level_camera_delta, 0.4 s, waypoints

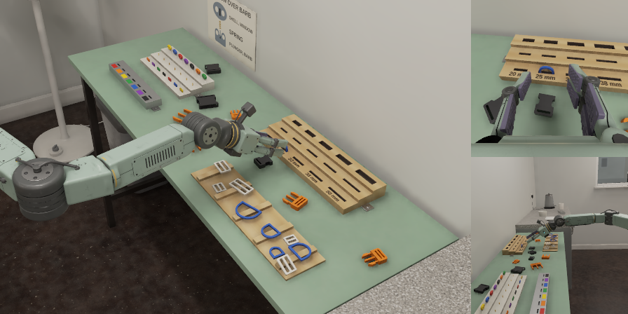R 90 834 1174, 68 50 53, 62 -1 -78, 58. Base. Camera 901, 0 60 80, 100 0 0

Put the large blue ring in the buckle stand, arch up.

R480490460469482534500
